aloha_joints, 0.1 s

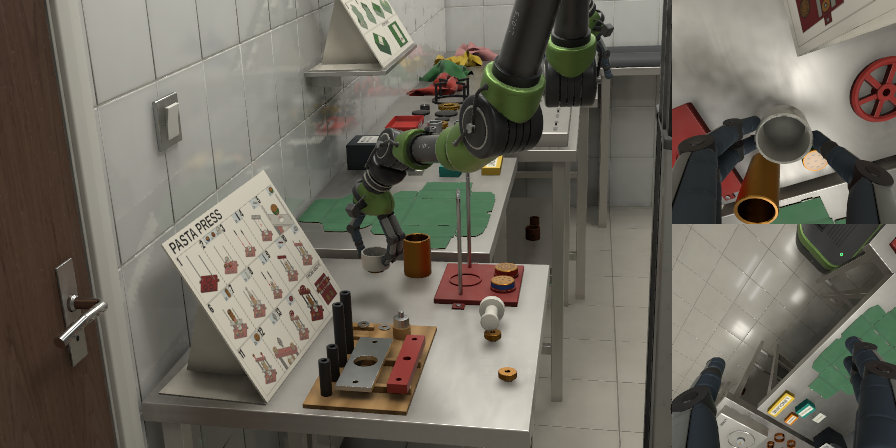R joints 85 11 115 -29 -96 -141, 66 -680 1109, 0 0 -100, 70 71 0, 126, tips 0 -75 146, 12 74 147, -12 74 147. L joints -49 18 60 -23 -42 -145, 461 -176 853, 1 -1 -100, 90 -44 1, 51, tips 0 35 145, 12 -33 147, -12 -32 147. Torso joints 787. Base. Camera 37 1556 1522, 26 -91 -32, -96 -26 -7
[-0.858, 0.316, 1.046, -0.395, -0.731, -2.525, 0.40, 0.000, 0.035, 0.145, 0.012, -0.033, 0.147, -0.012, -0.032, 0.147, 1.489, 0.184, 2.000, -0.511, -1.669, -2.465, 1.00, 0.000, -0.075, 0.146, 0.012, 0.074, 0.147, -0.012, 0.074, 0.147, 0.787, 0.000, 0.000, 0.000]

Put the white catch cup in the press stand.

[-0.995, 0.205, 1.329, -0.522, -0.994, -2.296, 0.28, 0.000, 0.027, 0.144, 0.012, -0.025, 0.146, -0.012, -0.025, 0.146, 1.488, 0.184, 1.999, -0.511, -1.669, -2.464, 1.00, 0.000, -0.075, 0.146, 0.012, 0.074, 0.147, -0.012, 0.074, 0.147, 0.787, 0.000, 0.000, 0.000]
